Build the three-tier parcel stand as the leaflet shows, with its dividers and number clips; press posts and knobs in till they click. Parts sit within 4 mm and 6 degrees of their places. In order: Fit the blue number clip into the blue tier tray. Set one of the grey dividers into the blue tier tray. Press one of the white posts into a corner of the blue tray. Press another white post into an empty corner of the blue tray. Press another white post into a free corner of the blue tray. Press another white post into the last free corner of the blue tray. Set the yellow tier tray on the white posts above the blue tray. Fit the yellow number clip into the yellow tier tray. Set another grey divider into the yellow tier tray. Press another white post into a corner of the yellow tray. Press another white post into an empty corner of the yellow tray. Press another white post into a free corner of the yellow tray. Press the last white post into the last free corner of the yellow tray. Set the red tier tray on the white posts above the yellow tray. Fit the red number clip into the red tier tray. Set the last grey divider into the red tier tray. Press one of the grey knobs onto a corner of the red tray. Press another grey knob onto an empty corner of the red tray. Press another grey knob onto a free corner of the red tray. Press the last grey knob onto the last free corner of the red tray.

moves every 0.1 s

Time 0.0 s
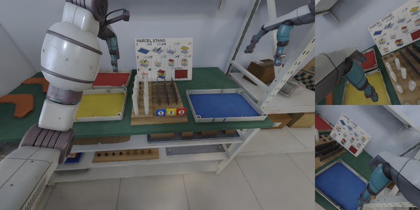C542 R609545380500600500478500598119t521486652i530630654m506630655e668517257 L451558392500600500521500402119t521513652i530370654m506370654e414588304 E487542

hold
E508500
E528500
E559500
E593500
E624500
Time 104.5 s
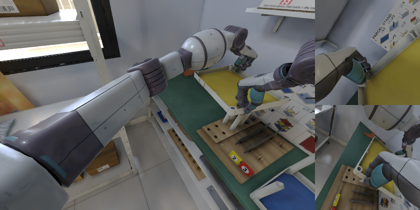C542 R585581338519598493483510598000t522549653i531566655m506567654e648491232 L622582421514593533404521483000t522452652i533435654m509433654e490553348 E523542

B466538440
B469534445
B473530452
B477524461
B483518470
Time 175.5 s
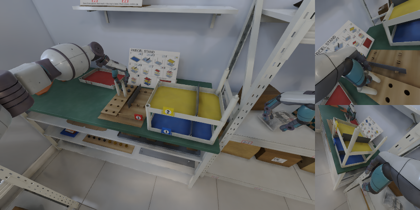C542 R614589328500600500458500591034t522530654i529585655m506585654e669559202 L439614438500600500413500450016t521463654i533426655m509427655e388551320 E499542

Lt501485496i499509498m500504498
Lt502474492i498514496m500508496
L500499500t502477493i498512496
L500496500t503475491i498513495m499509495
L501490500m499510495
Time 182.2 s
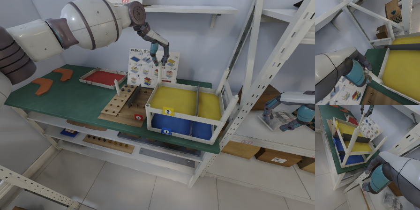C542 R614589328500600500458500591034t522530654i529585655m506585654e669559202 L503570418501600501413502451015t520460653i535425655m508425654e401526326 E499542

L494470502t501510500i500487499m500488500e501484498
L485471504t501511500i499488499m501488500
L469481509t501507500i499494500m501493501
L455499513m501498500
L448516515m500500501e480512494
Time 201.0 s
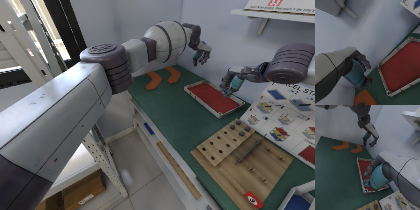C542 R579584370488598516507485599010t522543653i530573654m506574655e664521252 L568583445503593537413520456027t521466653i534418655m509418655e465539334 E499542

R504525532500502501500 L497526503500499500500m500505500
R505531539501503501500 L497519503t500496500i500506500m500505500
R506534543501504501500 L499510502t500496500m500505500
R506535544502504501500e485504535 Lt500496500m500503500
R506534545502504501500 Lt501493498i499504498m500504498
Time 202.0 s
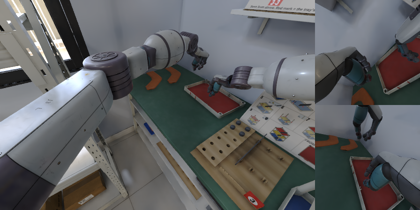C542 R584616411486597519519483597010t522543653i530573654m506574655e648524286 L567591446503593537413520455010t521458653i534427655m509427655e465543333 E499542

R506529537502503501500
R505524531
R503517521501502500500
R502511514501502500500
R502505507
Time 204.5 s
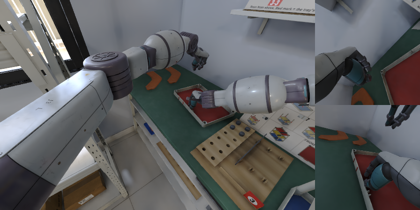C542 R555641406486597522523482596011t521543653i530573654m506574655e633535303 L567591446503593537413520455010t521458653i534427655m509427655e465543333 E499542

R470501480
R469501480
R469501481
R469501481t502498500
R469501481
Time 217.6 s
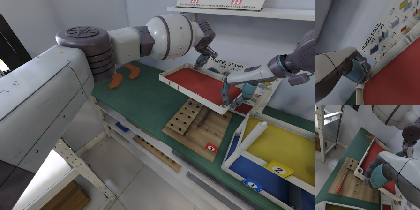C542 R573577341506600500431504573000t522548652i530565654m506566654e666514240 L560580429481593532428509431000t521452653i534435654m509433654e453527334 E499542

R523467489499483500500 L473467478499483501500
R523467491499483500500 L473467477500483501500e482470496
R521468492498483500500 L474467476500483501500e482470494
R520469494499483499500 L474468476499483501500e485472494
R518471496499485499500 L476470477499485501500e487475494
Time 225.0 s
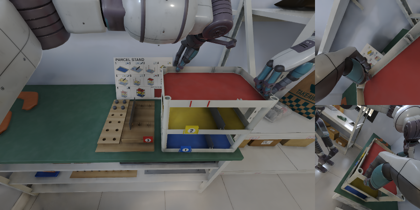C542 R596561338502600502400502500000t521546653i528567654m506567655e666516240 L525563390461592506500506400000t522454653i534434655m509432654e434505329 E499542

Rt501500500i500501500m500501500 Li500499500m500499500
Rt500499500i500501500m500501500 Lt500500499i500499500m500498500
Rt500495500i499505500m500505500 Lt500504500i500494500m500495500
Rt500490500i500511499m500512499 Lt500509500i500490500m500491500
Rt500488500i501513500m500513500 Lt500512500i500487500m500489500
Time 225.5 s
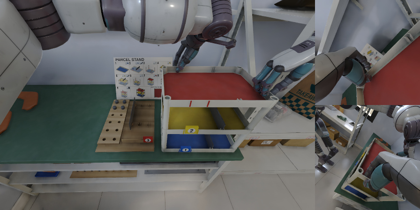C542 R596561338502600502400502500011t521541653i528573654m506573654e666516240 L525564390461592506500506400011t521458653i534428654m509427654e434505329 E499542

Rt500488500i501512500m500512500 Lt500512500i500488500m500488500
Rt500493501i501507501 Lt500507500i500492500
Rt500498500
hold
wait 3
L500499500
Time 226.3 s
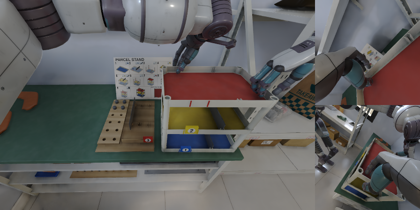C542 R596561338502600502400502500033t521531653i529585655m506585654e666516240 L525564390461592506500506400034t521469653i534415654m509415654e434505329 E499542

R500499500
R500493500 L500493500
R500483500 L500483500
R503475496500501500500 L497474496500500499500
R509472489500503500500 L491471488500500496500e484485493
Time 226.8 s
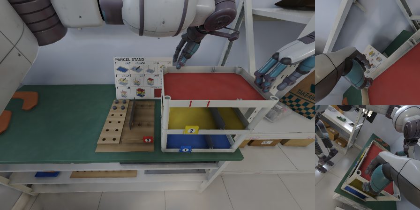C543 R597555338502600502400502500033t521531653i529585655m506585654e666515240 L525558389461592506500506400034t521469653i534415654m509415654e434503328 E499542

R519477477500506500500 L481475476499500492500e464490491
R529485465499509501500 L470483464499500488500e446496488
R535493457499511501500 L463491456498500486500
R538496455499511501500 L461493454498500485500
R538496455499511500500 L461495454498500484500
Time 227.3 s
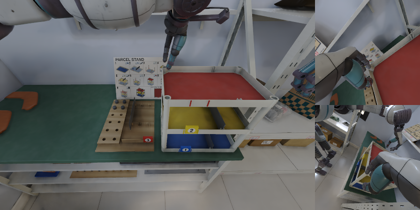C542 R613548319501600502401500517033t521531653i529585655m506585654e671537224 L510549370483598505500505400034t521469653i534415654m509415654e408502322 E499542

R538496456498511500500e498562473 L461498454497500484500e433515474
R534497460498510500500e496550477 L463509457497500486500
R530497465498509500500e495539482 L467522462498500488500
R523498473498507500500e495529489 L475540470498500490500
R517499482498505500500 L483551481498499493500
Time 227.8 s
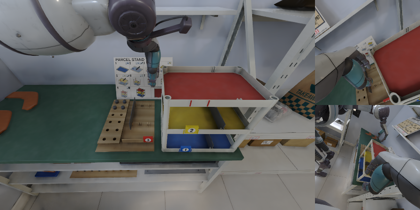C542 R627546301499600501405499532033t521531653i529585655m506585654e669563214 L495559352505600503501503400034t521469653i534415654m509415654e379513311 E499542

R510500490 L489558488498500496500
L492561491498500497500e484536495
L492559490499500497500e483533493
L491557489499500496500e484533491
L490558488499500496500e485536490
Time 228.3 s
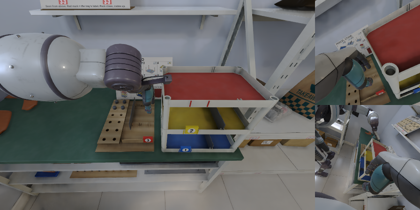C542 R629546299500600500406500533033t521531653i529585655m506585654e668566213 L490589346511599501501501400034t521469653i534415654m509415654e370530307 E499542

L490558489500500496500e484537488
L491558490500500496500e485536487
L492557491500500496500e487536487
L495552492500500497500e491532490
L498546494e496529494
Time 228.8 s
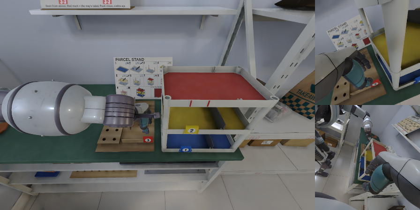C542 R629546299500600500406500533033t521531653i529585655m506585654e668565213 L487614341517599501501500400034t521469653i534415654m509415654e363548302 E499542

L501534497500500499500e501520498
L503525499
L502514500
L501506500
hold
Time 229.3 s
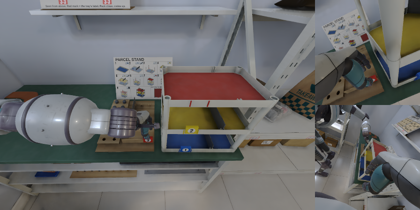C542 R629546299500600500406500533033t521531653i529585655m506585654e668566213 L488625341517598500501500400034t521469653i534415654m509415654e364555301 E499542

hold
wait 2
L498506499t500497500i500503500m500503500
L496513498t500496500i500504500m500504500
L496521497t500496500i500504500m500504500
L499524499t500496500i500504500m500504500e502511499
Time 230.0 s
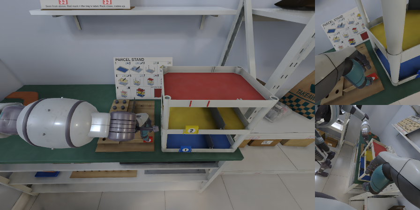C542 R629546299500600500406500533033t521531653i529585655m506585654e668566213 L487628340517598500501500400028t521466653i534419654m509418654e363558300 E499542

L500521500i500504500m500504500
L500514500t500497500i500504500m500504500
L500507500t500497500i500504500m500504500
L500502500t500497500i500505500m500504500
Lt500497500i500505500m500504500
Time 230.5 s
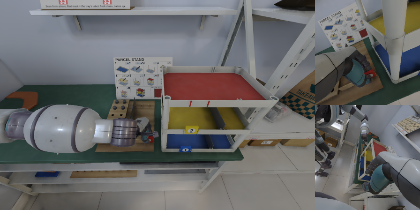C542 R629546299500600500406500533033t521531653i529585655m506585654e668566213 L487636340518598500501500400016t522461653i534425655m509425654e364561300 E499542

Lt500497500i500505500m500504500
Lt500497500i499505500m500504500
L500499500t500496500i499505500m500504500
L500496500t500501500i500501500m500504500
L500490500m500504500
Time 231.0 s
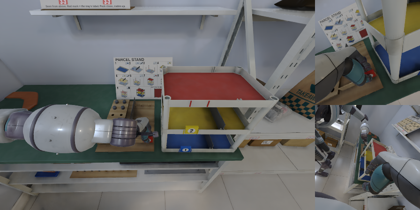C542 R629546299500600500406500533033t521531653i529585655m506585654e668566213 L487636340518598500501500400008t522459653i534431655m509430654e363561300 E499542

L500480500t500494499i499504499m500501499
L500470500t501484495i498508497m500504497e499483502
L501461499t502476493i498511496m499507496e501476504
L503454499t503477492i498512495m499510495e501472505
L505447498e501470505
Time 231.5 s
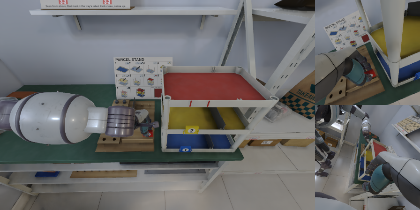C542 R629546299500600500406500533033t521531653i529585655m506585654e668565213 L487620340518598501501501400004t521456653i534432655m509431654e363552301 E499542

L507442498e505468507
L508439498e505466507
L508439498e508465507
L507439498e507463505
L507439498e507464504
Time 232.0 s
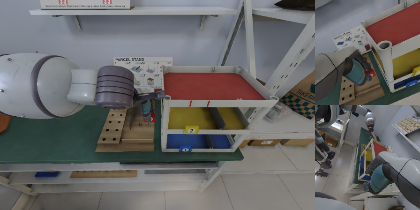C542 R629546299500600500406500533033t521531653i529585655m506585654e668565213 L490590339517598501501501400004t521456653i534433654m509431654e365535304 E499542

L507439498e508464503
L508440498e508465503
L508440497e511467503
Re500499500 L509440497e511466502
L513443496e517467505
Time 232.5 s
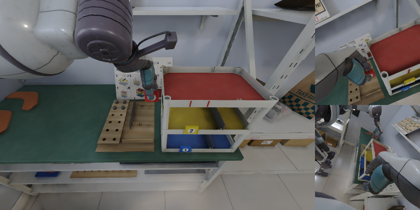C542 R629546299500600500406500533033t521531653i529585655m506585654e668565213 L494563338517598501501501400004t521456653i534433654m509431654e369518305 E499542

L521451494e524468510
L537468490501501500500e536472519
L551485487502501500500e550476527
L559501484e558482531
L559503485502500500500e560483528
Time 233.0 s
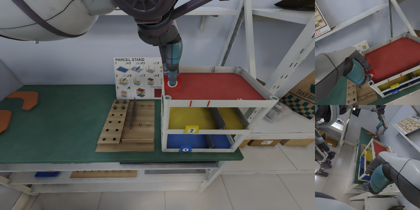C542 R629546299500600500406500533033t521531653i529585655m506585654e669565213 L513546332517598502500502400004t521456653i534433654m509431654e389504315 E499542

L551505487
L541504488502501500500
L529504491
L519503494
L509502498
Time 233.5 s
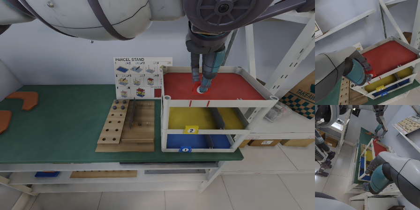C542 R629546299500600500406500533033t521531653i529585655m506585654e668565213 L532547327517599504500504400004t521456653i534433654m509431654e410500323 E499542

hold
hold
hold
hold
hold
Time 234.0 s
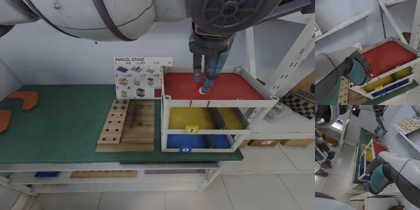C542 R629546299500600500406500533033t521531653i529585655m506585654e668565213 L533548327517598504499504400004t521456653i534433654m509431654e411500323 E499542

L500508500498497500500
L499516500497495500500e505502502
L499518500e504506503
L500513500e502505502
L500511501
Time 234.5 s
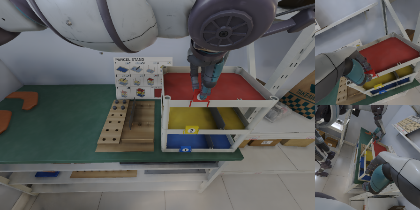C542 R629546299500600500406500533033t521531653i529585655m506585654e668565213 L533554327517599502504502400004t521456653i534433654m509431654e412503324 E499542

L500507502
L500508502
L500508500
L500509500
L500508500t504478492i497512495
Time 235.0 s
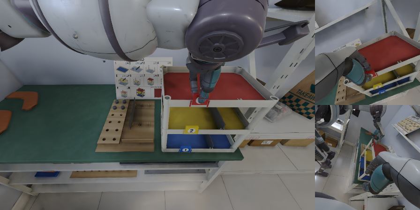C542 R629546299500600500406500533033t521531653i529585655m506585654e668565213 L533558327517599502504502400004t521456653i534433654m509431654e412505325 E499542

L500506500
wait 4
Lt502489497i498506498m500505498
Lt501500500i500501500m500501500
Lt500501500i500499500m500499500
L500501500
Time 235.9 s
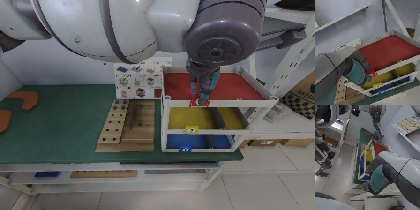C542 R629546299500600500406500533033t521531653i529585655m506585654e668565213 L533559327517599502504502400008t522458653i534431655m509430654e412506325 E499542

Lt500500499i500499500m500499500
Lt500501500i500499500m500499500
Lt500504500i500495500m500494500
Lt500509500i500488499m500490500
Lm500491500
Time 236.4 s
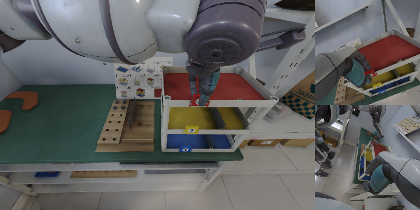C542 R629546299500600500406500533033t521531653i529585655m506585654e668565213 L533559327517599502504502400022t521465653i534423654m509421654e412506325 E499542

Lt500504500i500493500m500494500
hold
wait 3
L500499500
hold
L500493500
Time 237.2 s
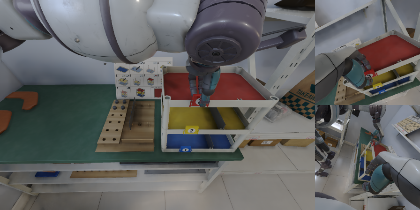C542 R629546299500600500406500533033t521531653i529585655m506585654e668565213 L533559327517599502504502400029t521467653i534418654m509418654e412506325 E499542

L500484500
L495476504500503501500
L486476512501508502500e476492489
L477483519502513503500e462500486
L471490524503517503500e455509484
